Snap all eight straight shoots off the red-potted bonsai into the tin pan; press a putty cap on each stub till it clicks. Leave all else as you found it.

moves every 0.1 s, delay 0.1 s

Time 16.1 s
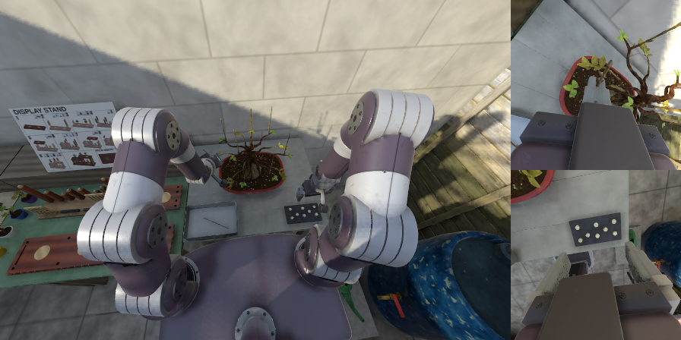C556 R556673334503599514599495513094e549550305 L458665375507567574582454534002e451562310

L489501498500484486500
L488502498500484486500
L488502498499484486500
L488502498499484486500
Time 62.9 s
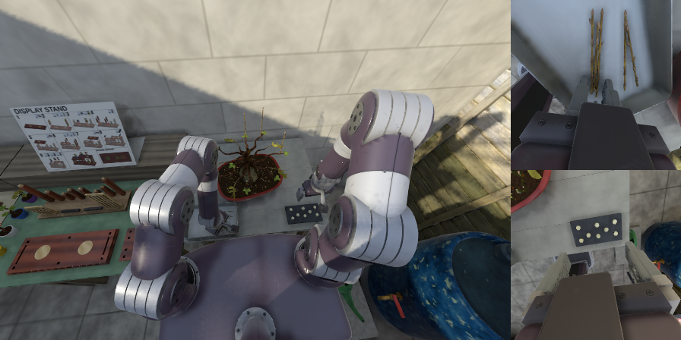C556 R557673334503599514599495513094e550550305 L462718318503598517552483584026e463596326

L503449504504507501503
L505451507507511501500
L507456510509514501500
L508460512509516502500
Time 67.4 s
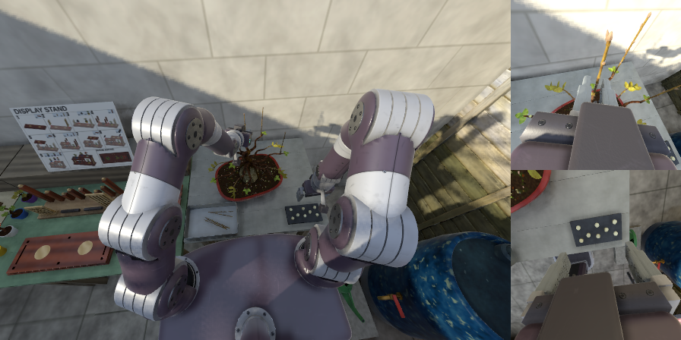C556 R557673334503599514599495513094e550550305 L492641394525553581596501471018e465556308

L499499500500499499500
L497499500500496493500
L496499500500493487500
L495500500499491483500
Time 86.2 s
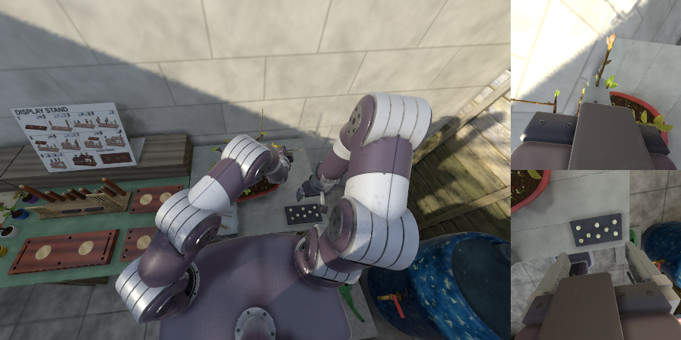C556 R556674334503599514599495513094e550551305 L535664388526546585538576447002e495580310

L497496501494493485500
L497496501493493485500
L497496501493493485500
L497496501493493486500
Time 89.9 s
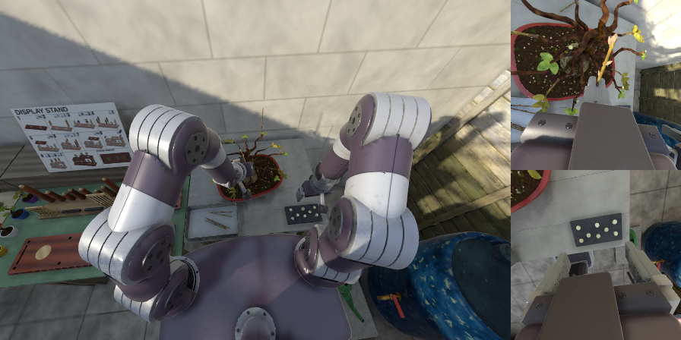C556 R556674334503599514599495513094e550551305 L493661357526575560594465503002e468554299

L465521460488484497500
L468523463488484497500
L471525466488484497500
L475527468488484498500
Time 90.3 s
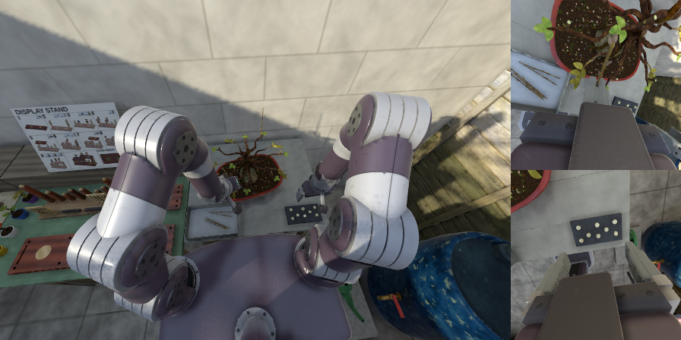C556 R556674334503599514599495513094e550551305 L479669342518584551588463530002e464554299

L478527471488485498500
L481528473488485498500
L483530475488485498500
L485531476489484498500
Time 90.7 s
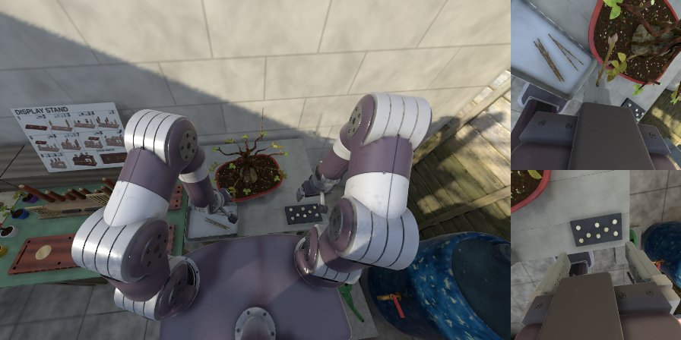C556 R557674334503599514599495513094e550551305 L469681330511591539578468554002e462560305

L487531477489484498500
L487530478489484499500
L488531479489485499500
L491534484492488500500
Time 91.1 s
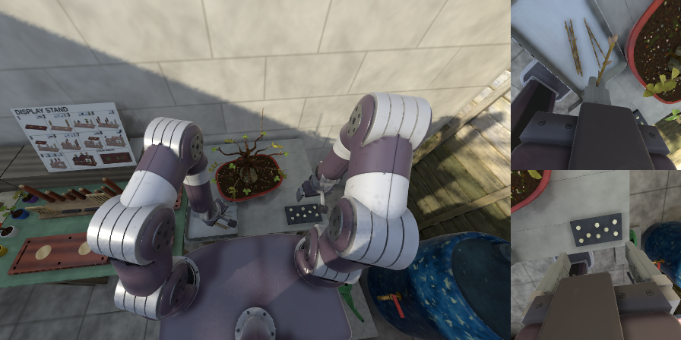C556 R557674334503599514599495513094e550551305 L463695321506597525562477575002e461571313

L494535489495492500500
L497523493
L499508497499499500500
Le501503512
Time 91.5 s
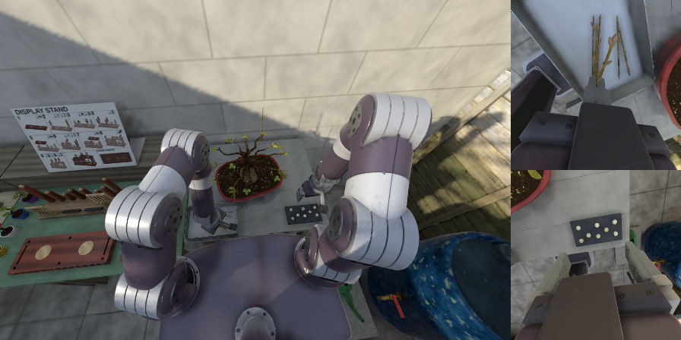C556 R557674334503599514599495513094e550551305 L461708316503598517552483584002e461584319

hold
L499499499
hold
L499502499
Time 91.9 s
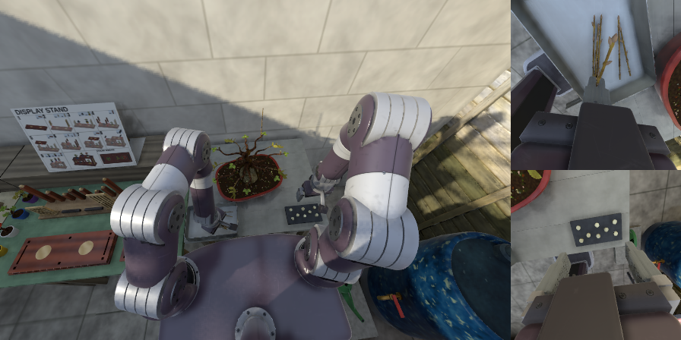C556 R557674334503599514599495513094e550551305 L461708317503599517552484584002e461584321

Re500500499 L499516499e501520511
L499530499
L499530500
L499521500501500499524
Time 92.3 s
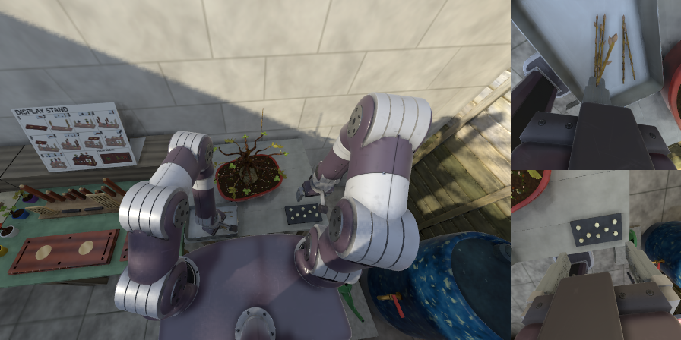C556 R557674335503599514599495513094e550551305 L460715317503599516552484584002e462591324

L499510499
L499503498
hold
L500496499
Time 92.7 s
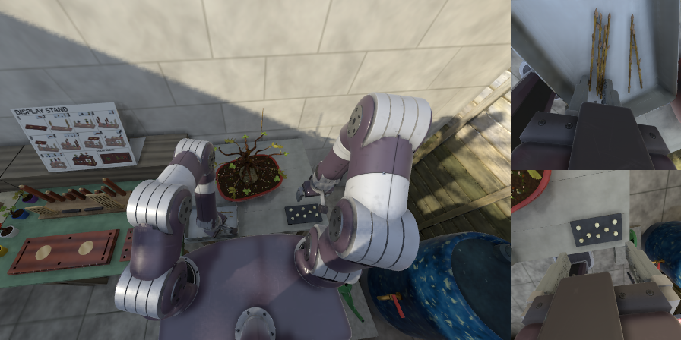C556 R557674334503599514599495513094e550551305 L460721317504598517552483584026e461598325

L500476501500501500500
L502454503501503501500
L505444508503507501503
L510444514505512501500
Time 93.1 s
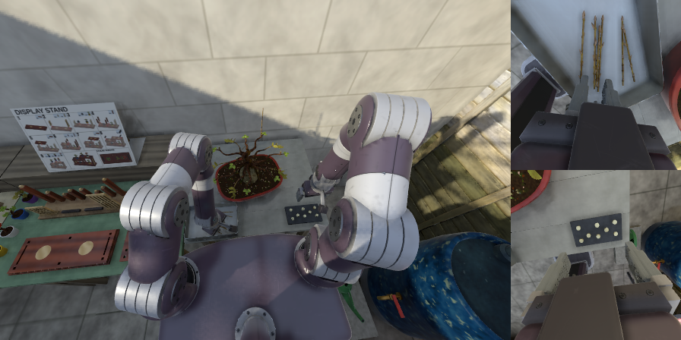C556 R557674334503599514599495513094e550552304 L461711317504598518553483583026e461588323

L513446519506516501500
L514447522507518502500
L515447524507519503500
L517448525508519503500
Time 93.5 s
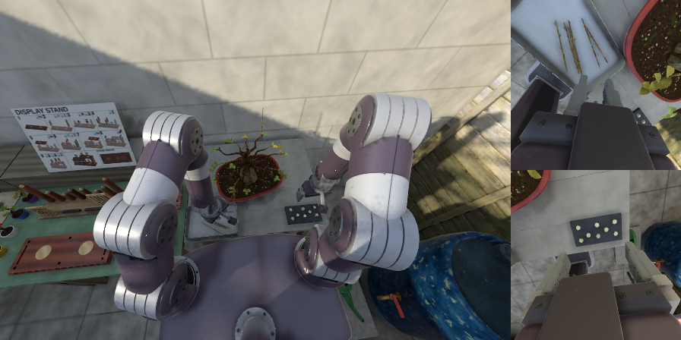C556 R557674334503599514599495513094e550552305 L465688324506597525569478569029e462564311

L518449526508519502500
L519451528508519503500
L521453531508518503500
L523456534508518503500
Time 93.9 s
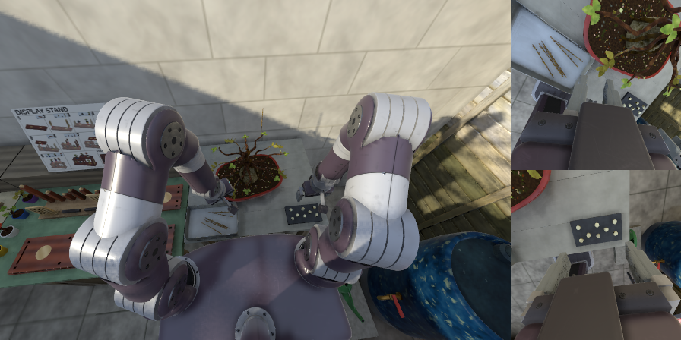C556 R557674334503599514599495513094e550552305 L473668335510594534586475545029e461548297

L524460537509518503500
L526464538509518504500
L526470540510517504500
L525477541510517504500
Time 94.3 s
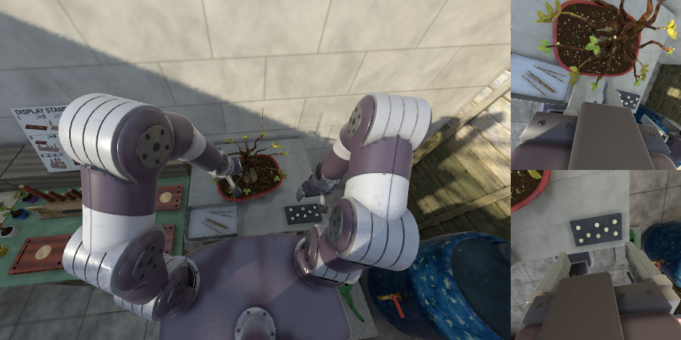C556 R557674334503599514599495513094e550552305 L483651350515590542595476518029e461542290

L523486542511517505500
L521494543511516505500
L519502544511516505500
L518508544512515506500
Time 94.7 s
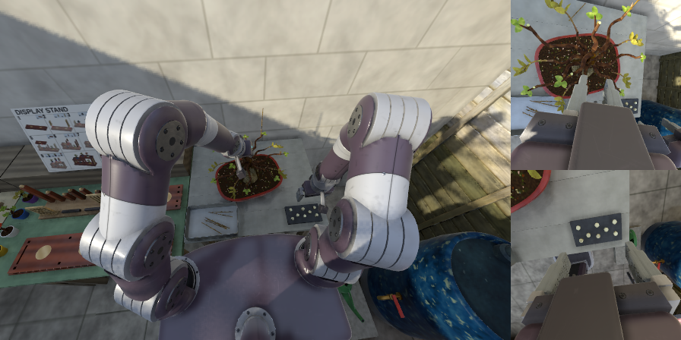C556 R557674334503599514599495513094e550552305 L493644368519584550598482492029e464545296

L516512545513515506500
L515513545513514506500
L514510542512510505500
L512505536510506503500
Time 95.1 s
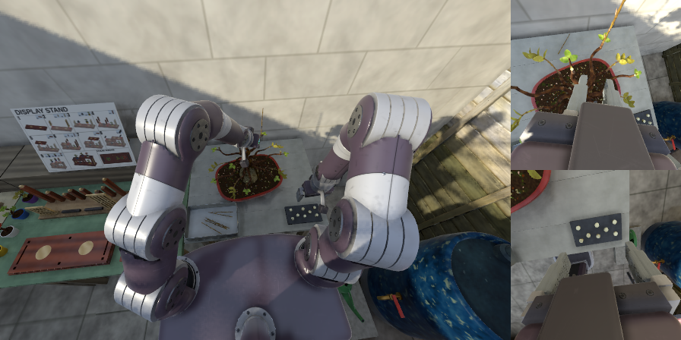C556 R557674334503599514599495513094e550552305 L501649387524577559595495469029e469555307

L507502521507503501500
L501500507
hold
hold
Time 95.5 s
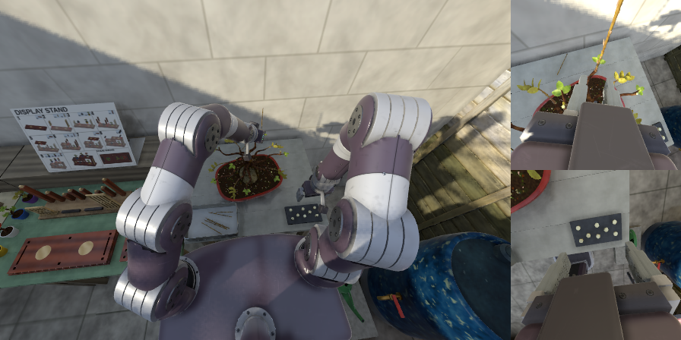C556 R556674334503599514599495513094e550551304 L505650397526572564593501463029e471562312

hold
hold
L499500499
L499500499
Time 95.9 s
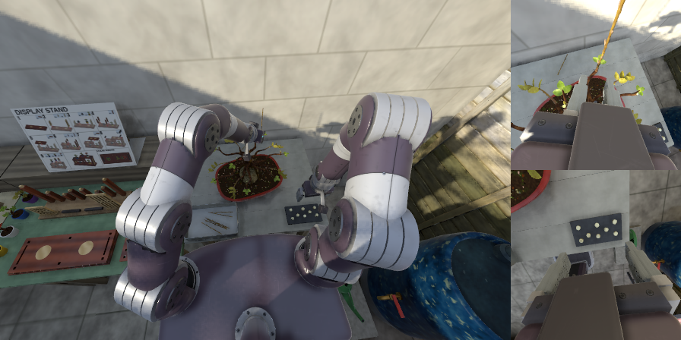C556 R556674334503599514599495513094e550552305 L504650397526572565593500463029e471562312

hold
hold
L506501513
L512503526500500499489
L513503528
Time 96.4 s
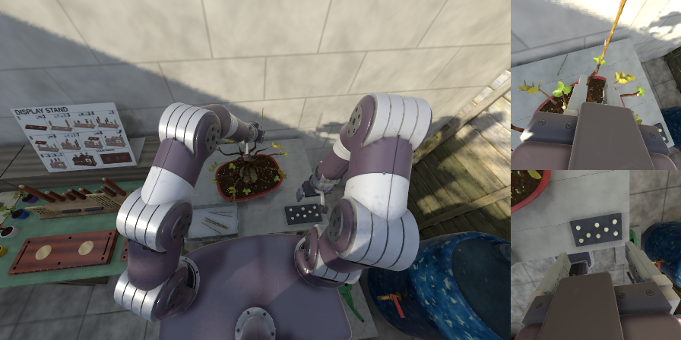C556 R557674334503599514599495513094e550551305 L505650399526572565593500463029e471564314

L509501521500500500500
L504499510
L501498502
hold
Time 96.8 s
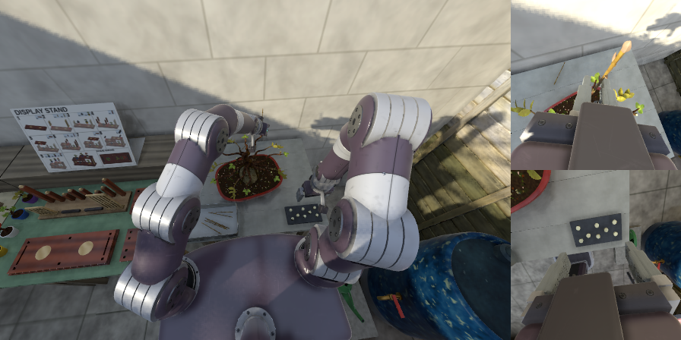C556 R556675334503599514599495513094e550551304 L509652408525572564593500463018e473571318

L500498499501500499482
hold
L499500499500500500500
hold
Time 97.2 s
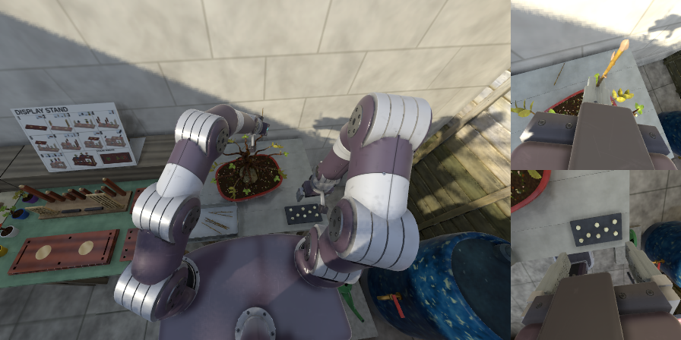C556 R557674334503599514599495513094e550551305 L510651408526572565593500463003e473571319

L500500499501500501500
L501499498504503503500
L502499498507507506500
L503499497509508508500
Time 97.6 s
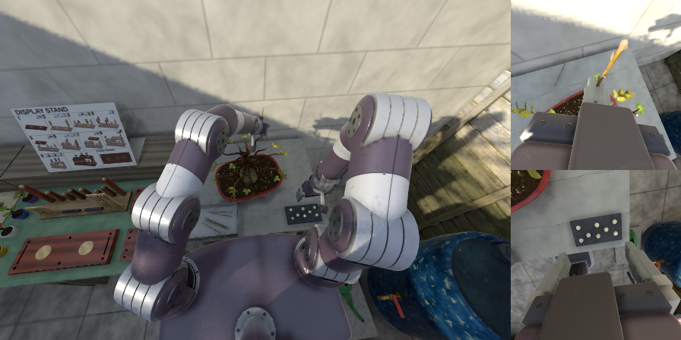C556 R556674334503599514599495513094e550552305 L510651409526571566592502461002e473571319

L503500496511508509500
L503500496513506511500
L504500496513505514500
L505501495512506514500
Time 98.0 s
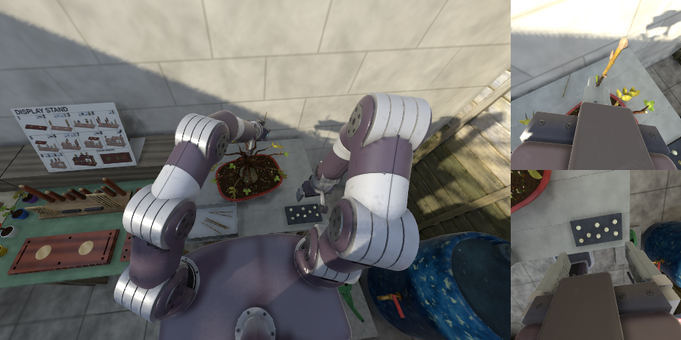C556 R557674334503599514599495513094e550552305 L511651408526563573586520453002e475571316

L505501495513506514500
L505501495513504515500
L505502495512503516500
L505502495511502516500
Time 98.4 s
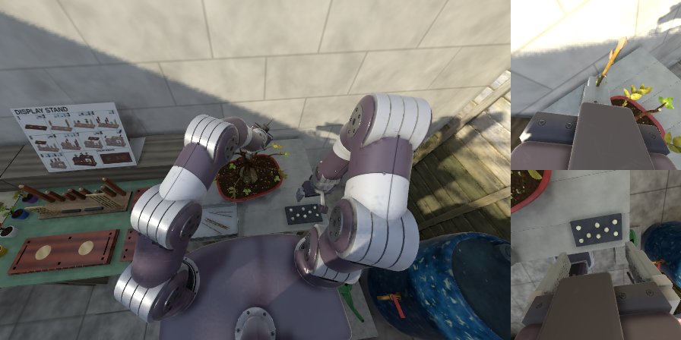C556 R557674334503599514599495513094e550551304 L512652406518553583577546455002e479572315

L506502495511501517500
L506503495510499518500
L506503496509498518500
L507503496509497518500
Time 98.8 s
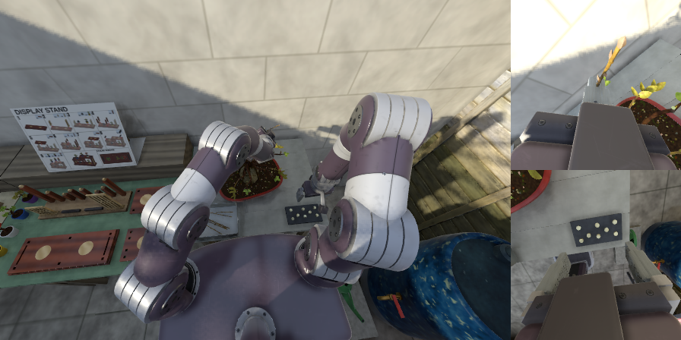C556 R557674334504599514599495513094e550551304 L513652406505542591564568465002e486576314

L507504496508497519500
L507504496507496519500
L507504496505495519500
L507504496505495518500
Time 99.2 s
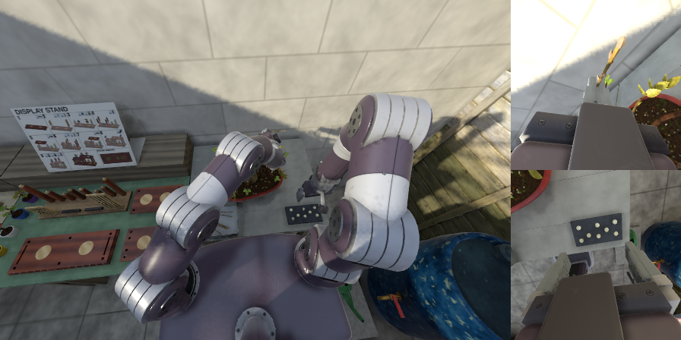C556 R557674334504599514599495513094e551551304 L514653406488531594547585477002e493584314

L507503496503498513500
Le502516494
Le499511493
hold
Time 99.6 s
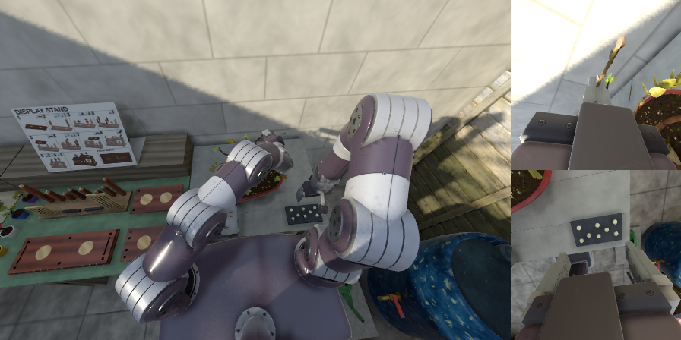C556 R557674334504599514599495513094e551551304 L514654406478525594534593483002e497590314

Le499511493
Le499511493
Le499511493
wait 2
L507499495
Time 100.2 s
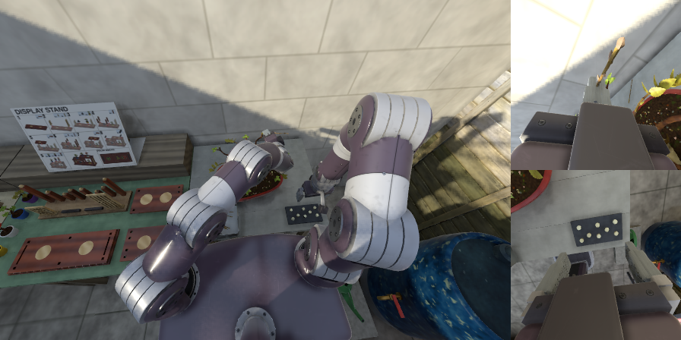C556 R557674334504599514599495513094e551551304 L514654406478525594534593483002e497590314

L508497495
L508494495
L509492494
hold
